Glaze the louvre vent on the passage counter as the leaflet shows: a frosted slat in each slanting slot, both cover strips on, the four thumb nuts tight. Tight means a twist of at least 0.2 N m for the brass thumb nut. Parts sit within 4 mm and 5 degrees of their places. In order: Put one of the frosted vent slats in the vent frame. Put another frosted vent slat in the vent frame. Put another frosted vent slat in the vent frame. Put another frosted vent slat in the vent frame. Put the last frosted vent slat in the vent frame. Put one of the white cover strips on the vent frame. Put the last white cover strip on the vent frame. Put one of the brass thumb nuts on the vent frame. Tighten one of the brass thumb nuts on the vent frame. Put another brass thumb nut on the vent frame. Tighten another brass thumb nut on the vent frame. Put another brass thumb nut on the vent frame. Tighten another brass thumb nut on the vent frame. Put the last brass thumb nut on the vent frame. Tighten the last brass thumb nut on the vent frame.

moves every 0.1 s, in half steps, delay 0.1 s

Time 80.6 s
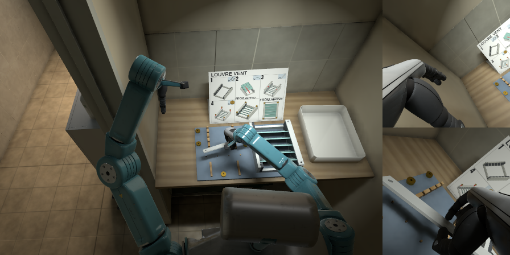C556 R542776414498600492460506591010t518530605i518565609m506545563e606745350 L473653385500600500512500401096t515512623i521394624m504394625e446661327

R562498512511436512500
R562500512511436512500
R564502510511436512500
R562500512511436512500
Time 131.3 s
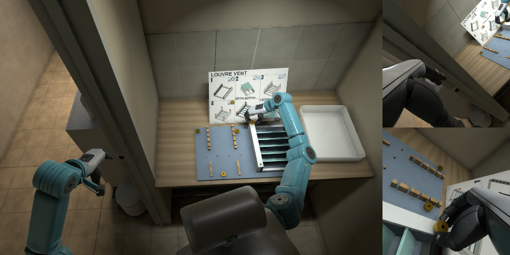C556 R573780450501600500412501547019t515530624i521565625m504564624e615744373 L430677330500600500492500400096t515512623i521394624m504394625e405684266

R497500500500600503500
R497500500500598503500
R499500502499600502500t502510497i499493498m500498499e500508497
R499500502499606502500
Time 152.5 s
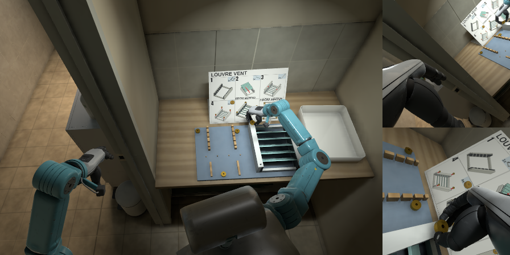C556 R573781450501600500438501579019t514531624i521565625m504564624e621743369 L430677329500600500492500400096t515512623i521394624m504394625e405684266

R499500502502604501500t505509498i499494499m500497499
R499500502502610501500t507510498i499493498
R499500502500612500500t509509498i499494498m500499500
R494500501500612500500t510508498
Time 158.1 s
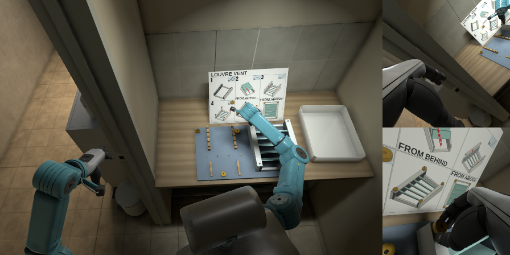C556 R573781451500600501574500567019t513530624i521566625m504563625e600750379 L430677330500600500493500400096t515512623i521394624m504394625e405684266

hold
R499502502500498500500t504505499i500497499
R499502504500464500500t501502500i500499500
R499502504499420502500t499500500i500501500
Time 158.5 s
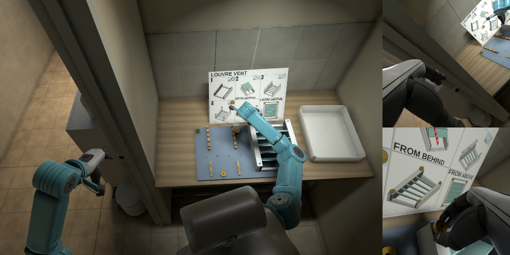C556 R572781451500600501574500567020t514530624i521566625m504563624e600750379 L430677329500600500492500400096t515512623i521394624m504394625e405684266

R500500503497394500500t500499500m500501501
R500500500498386499500t499499499i500503500m500502500
R500500500500388500500t500498499i500503500m500503500
R501498498500390503500t499502500i500500501m500501500
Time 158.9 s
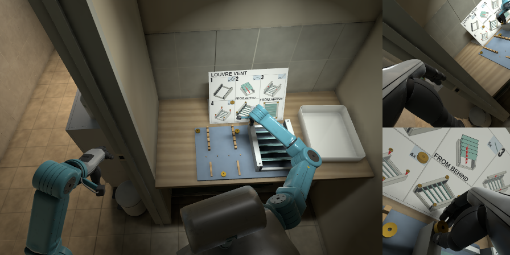C556 R572781451501600499506500600024t514527624i521568625m504565625e618745371 L430677330500600500492500400096t515512623i521394624m504394625e405684266

R502498501500394503500t500502500i500497500m500499500e525470488
R502498501500398503500t500501500m500499500
R500498503500438503500t502500500i500496499m500498500
R499500502500512503500t502505499m500499500
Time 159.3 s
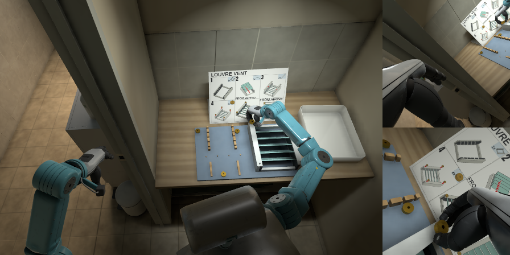C556 R572781451500600500438501578023t514528624i521566625m504565625e620742370 L430677329500600500492500400096t515512623i521394624m504394625e405684266

R500500500500572500500t502511497i500494498m500498499
R501500498500598500500t502515496i499492498m500497499
R500500500500606500500t502515496i499491498
R499500502502610501500i499490497
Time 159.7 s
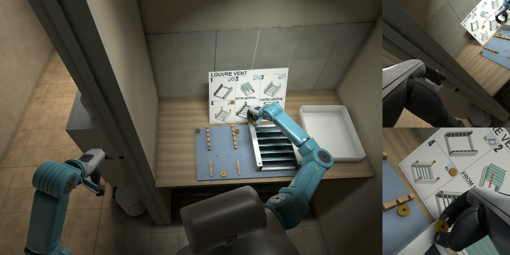C556 R573781451500600499484501599019t512531623i522565625m504563624e619742370 L430677329500600500493500400096t515512623i521394624m504394625e405684266

R499500502501612498500t506513497
R502500501501612498500t507512497i499492498
R499498502500604500500t508511497i499494498
R497498500500568500500t510510498m501500500
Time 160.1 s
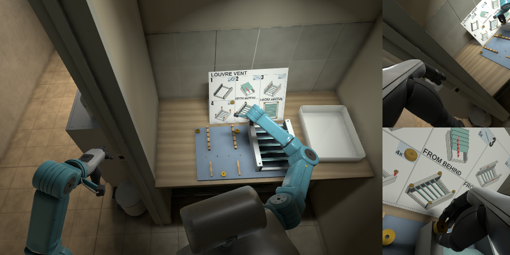C556 R573781451500600500560500580017t509531623i521563625m504562624e604749378 L430677329500600500492500400096t515512623i521394624m504394625e405684266

Rt511508499i499496499m500501500
Rt510507499
R499500502498500499500
Rt506507498m500501500
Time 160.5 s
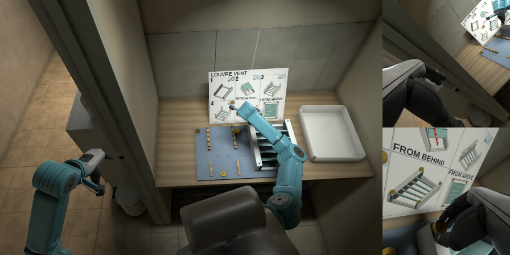C556 R573780451500600501575500567019t513530624i521565625m504562624e600750380 L430677329500600500492500400096t515512623i521394624m504394625e405684266

hold
R499502502499492502500t504505499i500496499
R498502503499454502500t501502500i500499500
R499502504499414502500t500499500i500501500
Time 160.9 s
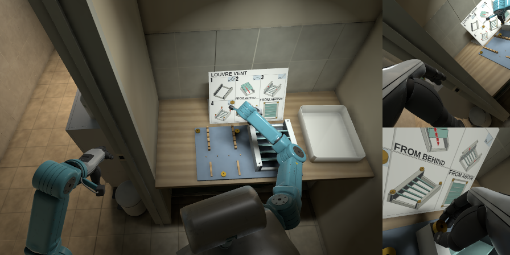C556 R572781451500600500571500571020t514530624i521565625m504563624e603749378 L430677329500600500492500400096t515512623i521394624m504394625e405684266

R499502502500392500500t500499500i500502500m500501500
R500500500500386500500t500499500i500502500m500502500
R500500500499388502500t500499500i500503500m500503500
R500498500499390502500t500498500i500502500
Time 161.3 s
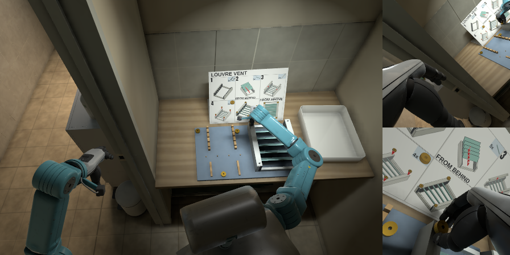C556 R572781451501600500502500600024t514527624i521567625m504564624e618744370 L430677330500600500492500400096t515512623i521394624m504394625e405684266

R500498500500396503500t500497500m500502500e519476494
R500498503500400503500t501500500m500502501
R502498504500400503500t501502500i500499500
R500498503500398503500t502507499i500497500m500500501
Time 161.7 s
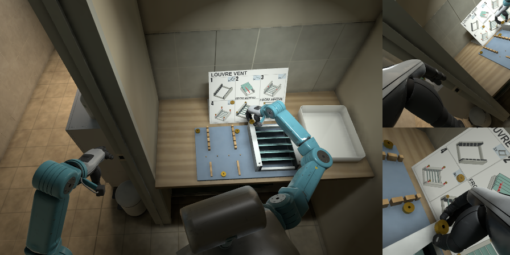C556 R572781451501600499440501580027t514525624i521569625m504567624e620741370 L430677329500600500493500400096t515512623i521394624m504394625e405684266

R497498500500436503500t501503500i500496500m500497500
R497498500500514500500t501502500i500499500m500499500
R500498500501576498500t501508498i500496499m500498499
R500500497500596500500t501514496i500493498m500497499
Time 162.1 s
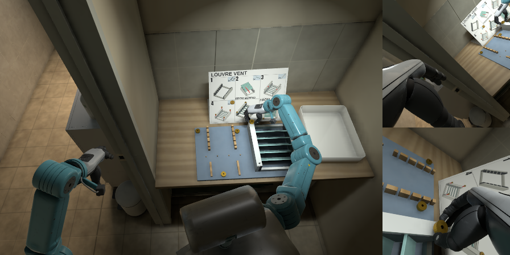C556 R573781452501600499420501560023t515528624i521566625m504566625e617742372 L430677330500600500492500400096t515512623i521394624m504394625e405684266

R497500498502596501500t501515496i500492498
R497500500502598501500t503514496i499491497m500496499
R499500502502602501500t505514496i499491497
R499500502500606503500
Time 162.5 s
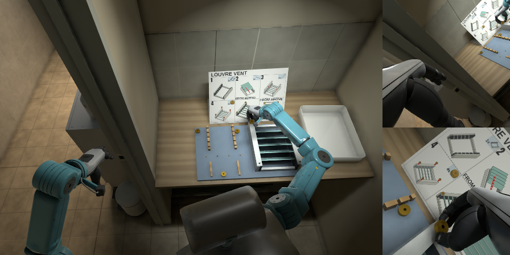C556 R573781451501600500479500598018t511531623i522565625m504563624e620742370 L430677329500600500492500400096t515512623i521394624m504394625e405684266

R499500502500610500500t509513497
R496500502500612500500t511512497i499492498
R493498503500612500500
R492498501500580500500t512510498i499494499m500501501
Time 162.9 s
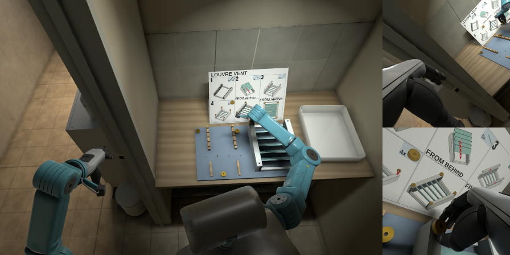C556 R573781451500600500555500584015t509532623i521563624m504561623e605749378 L430677329500600500492500400096t515512623i521394624m504394625e405684266

R493500500498536499500t512508498i499496499
Rt510506499i499497499m500502501
R496500502500502500500t508503499i500498499
Rt505501500i500499500m500502500
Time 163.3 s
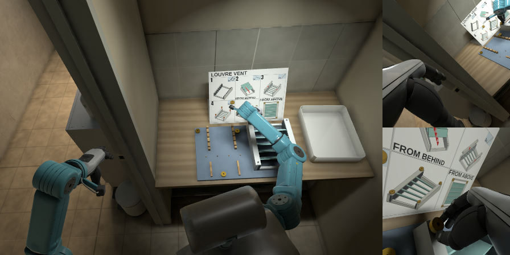C556 R573781451500600500575500566014t513534623i520564625m504562624e600750380 L430677329500600500492500400096t515512623i521394624m504394625e405684266

Rt505501500i500498500
Rt505502500
Rt502501500i500499499
Rt500501500i500500499m500499500
Rt500499500i500501500m500501500
Ri500502500m500502500
Rt502498500i500503500m500503500
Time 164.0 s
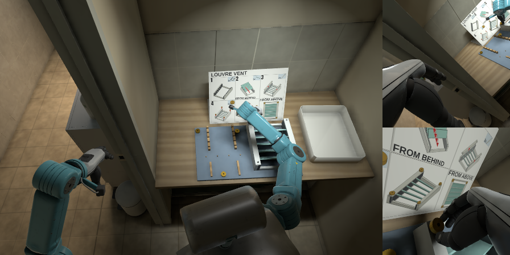C556 R572780451500600501575499566017t511532623i521565624m504564624e600750380 L430677329500600500493500400096t515512623i521394624m504394625e405684266

Rt502496500i500504500m500504500
Rt503492500i500506500m500505500
Rt503492501i500504501m500504501
Rt502495501m500503501
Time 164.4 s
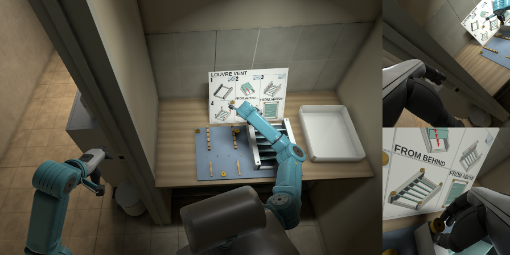C556 R572781452500600501575500566029t514526624i521570625m504569624e599750380 L430677330500600500493500400096t515512623i521394624m504394625e405684266

hold
R500492500
R500478500
R500470500
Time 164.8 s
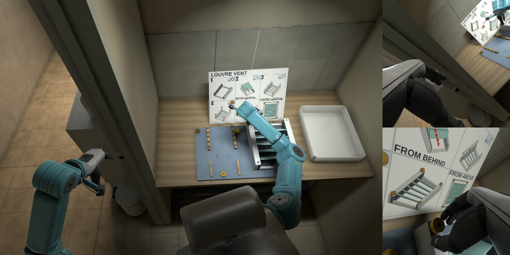C556 R572779452500600500575500566034t515522625i521571626m504571625e599749380 L430677330500600500492500400096t515512623i521394624m504394625e405684266

R500470500
R500478500
hold
hold
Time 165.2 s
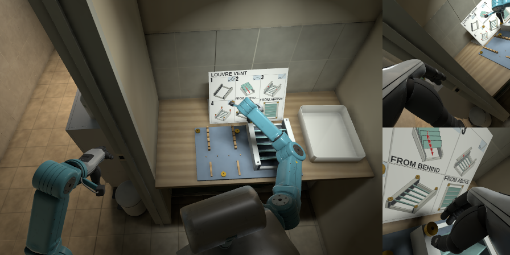C556 R572774452500600500575500566034t515522625i521571626m504571625e599747381 L430677330500600500492500400096t515512623i521394624m504394625e405684266

hold
R498508503
R494516508
R495520507
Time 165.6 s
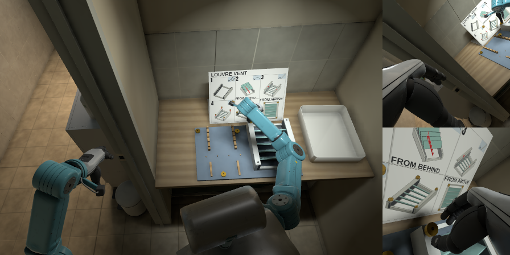C556 R572776452500600500575500566034t515522625i521571626m504571625e598748381 L430677329500600500492500400096t515512623i521394624m504394625e405684266

R499522502
R500522500
R500520500
R500512500
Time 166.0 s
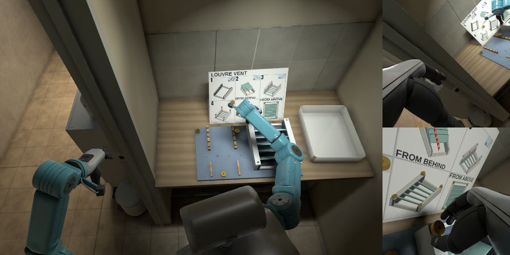C556 R571780453500600500575500566034t515522625i521571626m504571625e598749381 L430677330500600500492500400096t515512623i521394624m504394625e405684266

hold
hold
R499500502500454500500
R498500503500410500500e581482468
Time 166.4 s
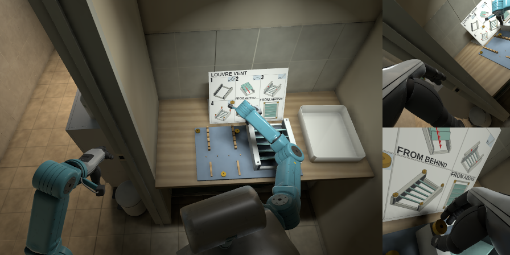C556 R571781453500600500566500575034t515522625i521571626m504571625e601750379 L429677330500600500493500400096t515512623i521394624m504394625e405684266

R499500502500390500500
R498500499500388500500t500501500i501499500m500499500
R498500499499390502500
R500498500499396502500i500499500
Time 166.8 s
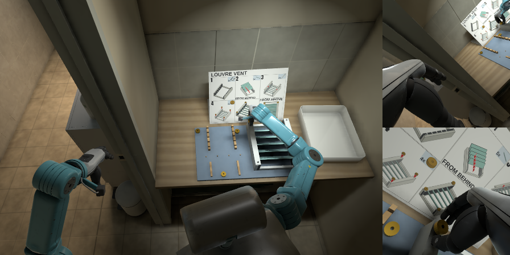C556 R571781453501600499492501600033t515523624i521571626m504570625e617744372 L430677330500600500492500400096t515512623i521394624m504394625e405684266

R500496503503432502500
R500498503503474502500
hold
hold
